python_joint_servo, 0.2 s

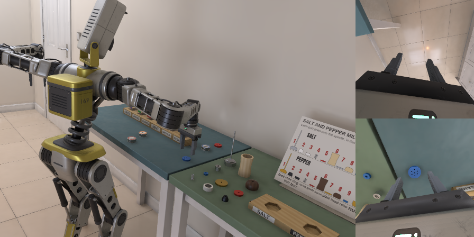R joints 98 115 -107 129 -99 84 -145, 224 -443 53, 0 0 -100, 34 94 0, 66. L joints 68 117 -68 99 -80 90 -148, 215 594 163, 0 0 -100, -74 67 0, 63. Torso joints 422. Base. Camera -984 -1035 644, 83 45 -32, 50 -86 10
right.servo_j([1.703, 2.011, -1.876, 2.257, -1.730, 1.462, -2.536])
right.gripper.move(0.066)
left.servo_j([1.184, 2.042, -1.192, 1.734, -1.398, 1.571, -2.586])
left.gripper.move(0.063)
torso.move(0.422)
base.move(0.000, 0.000, 0.000)

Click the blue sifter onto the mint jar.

right.servo_j([1.688, 2.003, -1.905, 2.249, -1.750, 1.424, -2.533])
